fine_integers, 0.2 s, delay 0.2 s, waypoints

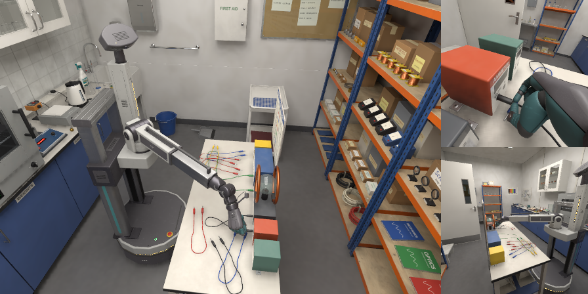R 740 -562 30, 48 -3 -88, -6 -100 0, 0, tips 17 38 104, 20 53 101, 7 32 73, -8 29 66, -18 31 59. Base. Camera 648 -1372 1152, -4 81 -59, 100 6 1
73973,-56207,2998,30288,-876,7751,0,1655,3844,10396,1980,5328,10146,684,3217,7322,-787,2885,6648,-1753,3113,5876,0,0,0

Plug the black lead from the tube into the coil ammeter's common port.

73780,-56218,3014,30320,-908,7662,635,1709,2825,10483,1731,6887,10492,683,3418,8181,-886,3037,7396,-1731,3186,6630,20,-2,2
